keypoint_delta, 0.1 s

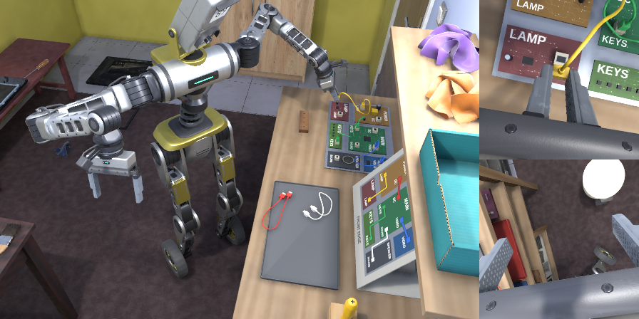R -319 826 703, 2 95 -31, -97 9 22, 110. L 410 1056 1448, 48 87 -4, -18 6 -98, 16. Base. Camera 1167, 0 70 71, 100 0 0

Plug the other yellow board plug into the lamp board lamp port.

R500500500 L499528507528480497523484466
